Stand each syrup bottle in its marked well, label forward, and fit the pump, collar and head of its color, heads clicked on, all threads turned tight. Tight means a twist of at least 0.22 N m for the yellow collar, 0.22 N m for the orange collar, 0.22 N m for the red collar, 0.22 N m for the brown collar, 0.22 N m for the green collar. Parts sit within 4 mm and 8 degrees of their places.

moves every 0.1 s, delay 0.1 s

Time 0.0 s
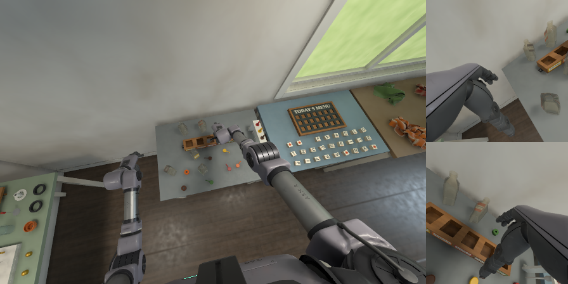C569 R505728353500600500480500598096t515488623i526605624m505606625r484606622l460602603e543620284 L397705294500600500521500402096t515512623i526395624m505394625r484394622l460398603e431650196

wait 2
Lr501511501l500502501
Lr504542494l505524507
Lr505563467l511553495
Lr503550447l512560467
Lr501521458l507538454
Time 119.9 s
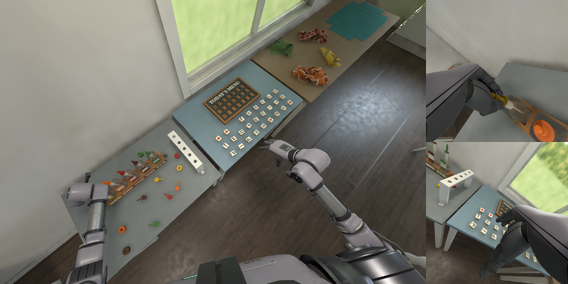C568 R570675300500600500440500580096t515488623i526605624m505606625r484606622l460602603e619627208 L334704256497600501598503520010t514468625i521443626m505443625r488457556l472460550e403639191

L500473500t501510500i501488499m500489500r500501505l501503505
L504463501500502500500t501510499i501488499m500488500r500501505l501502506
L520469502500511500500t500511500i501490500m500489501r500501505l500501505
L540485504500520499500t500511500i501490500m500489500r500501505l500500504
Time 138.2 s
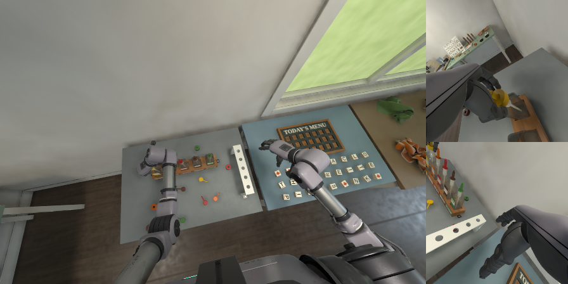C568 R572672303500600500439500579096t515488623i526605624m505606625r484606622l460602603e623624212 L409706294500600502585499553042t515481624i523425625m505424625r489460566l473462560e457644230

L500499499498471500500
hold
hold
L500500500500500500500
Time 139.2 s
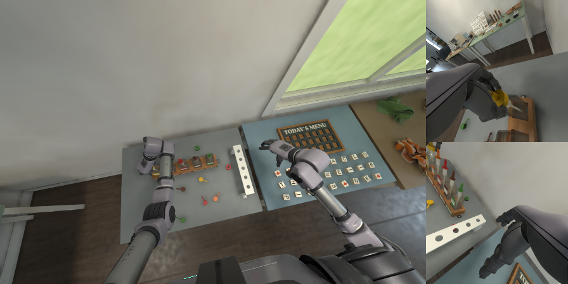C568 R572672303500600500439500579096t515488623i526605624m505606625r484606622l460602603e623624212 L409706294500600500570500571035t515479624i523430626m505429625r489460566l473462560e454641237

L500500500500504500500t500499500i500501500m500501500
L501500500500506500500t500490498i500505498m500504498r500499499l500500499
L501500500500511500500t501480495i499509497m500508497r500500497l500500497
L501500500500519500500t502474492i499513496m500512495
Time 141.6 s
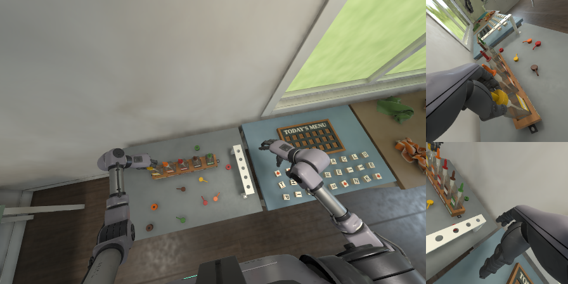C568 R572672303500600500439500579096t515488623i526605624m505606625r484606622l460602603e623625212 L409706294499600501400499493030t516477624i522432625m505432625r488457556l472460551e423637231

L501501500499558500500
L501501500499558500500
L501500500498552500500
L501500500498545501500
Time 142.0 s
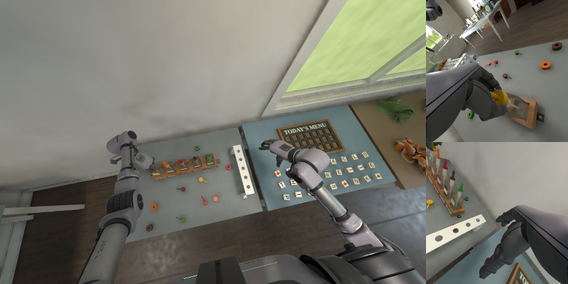C568 R572672303500600500439500579096t515488623i526605624m505606625r484606622l460602603e623625212 L409706294500600501426499567030t516477624i522432625m505432625r488457556l472460551e431627251

L501500500499527501500
L501500499499511501500
Lt500475492
hold
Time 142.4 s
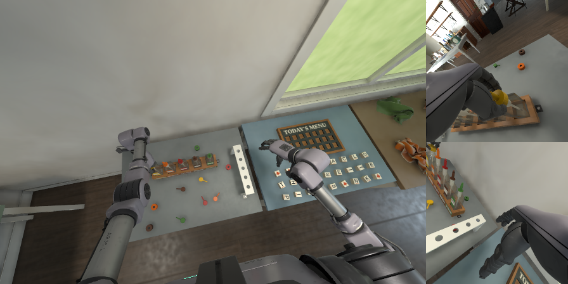C568 R572672303500600500439500579096t515488623i526605624m505606625r484606622l460602603e623624212 L409706294500600500452500588030t516477624i522432625m505432625r488457556l472460551e435626254

Lt500481495i499510498m500509497
L500500501500499500500t501493499i500503499m500503499
L500500501500498500500t501500500i500499500m500501500
L500500500500493500500t501501500m500500499
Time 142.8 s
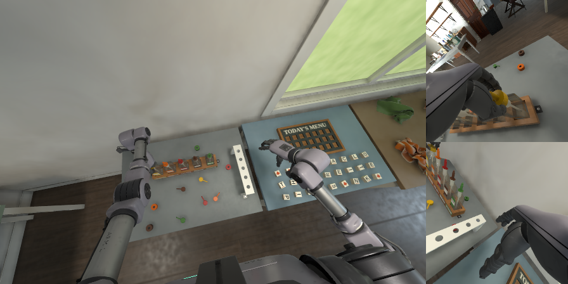C568 R572672303500600500439500579096t515488623i526605624m505606625r484606622l460602603e623624212 L409706294500600500451500587031t515477624i522431625m505431626r488457556l472460551e435625255

L501501499500486500500i500499500m500499500
L500501499500469500500t501500500
L500500500501453500500t501502500i500497500m500497500
L499500500501444500500t500505500i501494500m500495500r500501503l500501502
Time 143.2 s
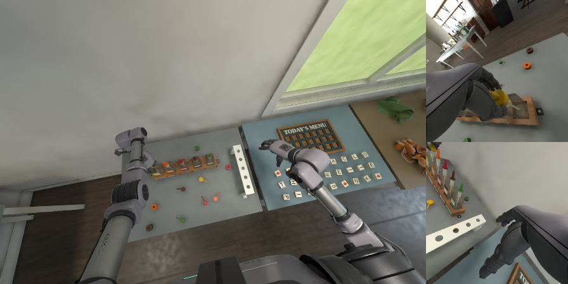C568 R572672303500600500439500579096t515488623i526605624m505606625r484606622l460602603e623624212 L409706294499600500427500568035t515479624i523429626m505429626r488457556l472460551e430629249

L500500499501441499500i501494500r500502506l501502505
L500500500501441499500t499501500r500502508l501502506
L500500499501441499500i500500499l500502505
L501500499501441499500i500501500r500500504l500501504
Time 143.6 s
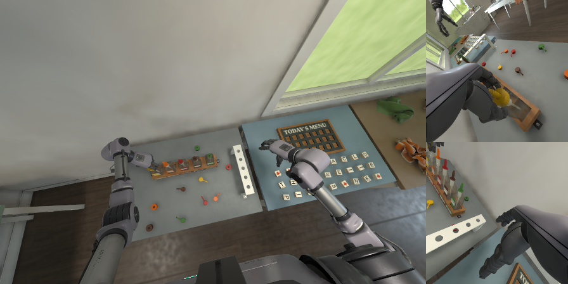C568 R572672303500600500439500579096t515488623i526605624m505606625r484606622l460602603e623624212 L409706294498600500400498493044t515483624i523423626m505425626r489460563l473462556e422639225

L501500499501442499500i500501500
L501500500501442499500r500500502
L500500500501440500500
L500500500501441500500
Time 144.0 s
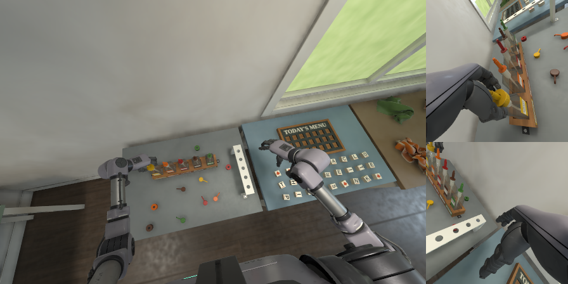C568 R572672303500600500439500579096t515488623i526605624m505606625r484606622l460602603e623624212 L409706294500600498437499422043t515482624i523424625m505425626r489460566l473463559e425645203

L501500500502440500500
L501500500501441501500
L501500500501440501500
L500500501500441502500
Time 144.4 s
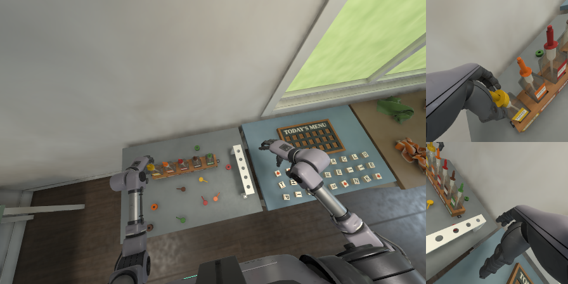C568 R572672303500600500439500579096t515488623i526605624m505606625r484606622l460602603e623625212 L409706294501600499516499401043t515482624i523424625m505425626r489460566l473463559e444650196

L500500501500442502500
L500500501500441502500
L500499501500441502500
L500499500500440501500
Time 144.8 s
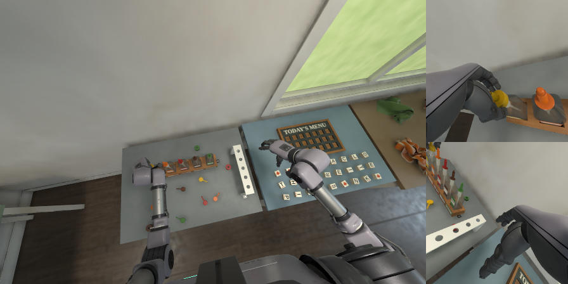C568 R572672303500600500439500579096t515488623i526605624m505606625r484606622l460602603e623625212 L409707294501600500584499445043t515482624i523424625m505424626r489460566l473463559e459650206

L500499501499442501500
L500500501499442501500
L500499501499442501500
L500499500499446501500
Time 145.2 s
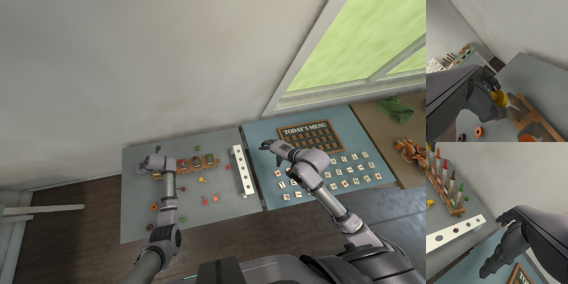C568 R572672303500600500439500579096t515488623i526605624m505606625r484606622l460602603e623625212 L409707294501600501597499524043t515482624i523424625m505424626r489460566l473463559e459645225

L500498500498454501500
L500499499498472500500
L500499500499489500500
L500500498499498500500
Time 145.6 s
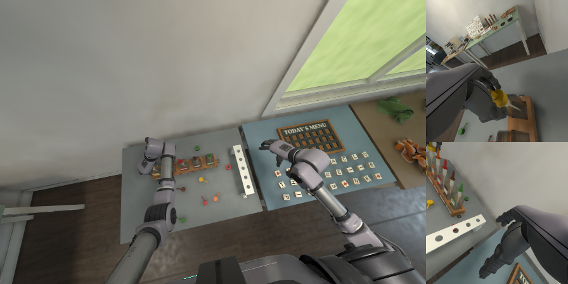C568 R572672304500600500439500579096t515488623i526605624m505606625r484606622l460602603e623624212 L409706294500600500572500570043t515482624i523424625m505425626r489460566l473463559e455641237

hold
hold
L500500500500501500500t500498500i500502500m500502500
Lt500495500i500505500m500506500
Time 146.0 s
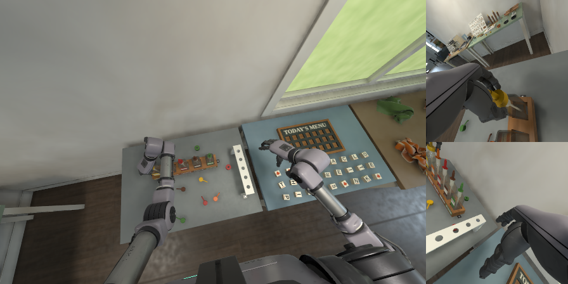C568 R572672303500600500439500579096t515488623i526605624m505606625r484606622l460602603e623624212 L409706294500600500571500570043t515482624i523424625m505425626r489460566l473463559e455641237

L500500500500502500500
L500500500500503500500t500495500i500505500m500506500
L500500500500504500500t500496500i500505500m500501500
L501500500500506500500t500501500i500502500
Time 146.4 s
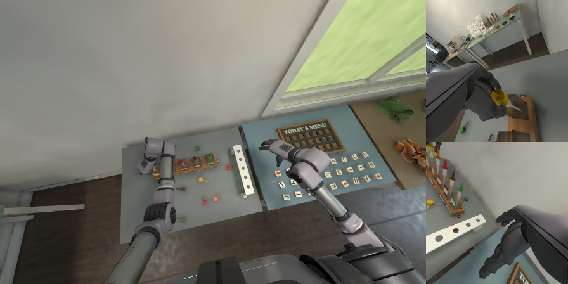C568 R572672303500600500439500579096t515488623i526605624m505606625r484606622l460602603e623624212 L409706294500600500574500568033t515478625i523429625m505430626r489460566l473463559e455641236

L501500500500511500500t501491498i500504499m500506498r500500499
L501500500500519500500t502481495i499508498m500510496r500500497l500500498
L500501500500534500500t501481495
L500501500500548500500t500481495i499509498m500510497r500500497l500500497
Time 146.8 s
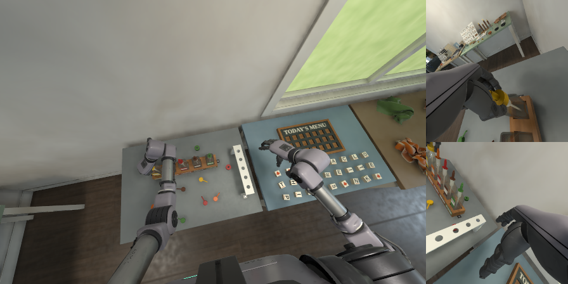C568 R572672303500600500439500579096t515488623i526605624m505606625r484606622l460602603e623624212 L409706294500600500586500551031t516476624i522430625m505431625r489460564l473463558e458644229

L500501499500556500500t500481495i499510498r500500497
L500500499501558500500t501478494i499511497m500512496l500500498
L500500500501558500500t502476493i499512497m500513495r500500497l500500498
L501500500501557500500t502475492i499513496m500514495l500500498
